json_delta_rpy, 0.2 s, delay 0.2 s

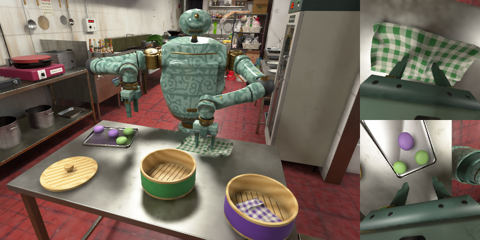R 385 -302 145, 0 0 -100, -96 26 0, 60. L 469 52 14, -1 0 -100, 30 95 0, 63. Base. Camera 1356 -50 554, -91 -2 -42, -2 100 1

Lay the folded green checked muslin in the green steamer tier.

{"left": {"position": {"x": 0.1, "y": -0.1, "z": 0.4}, "rotation": {"roll": 0.1, "pitch": 0.1, "yaw": 0.3}}}
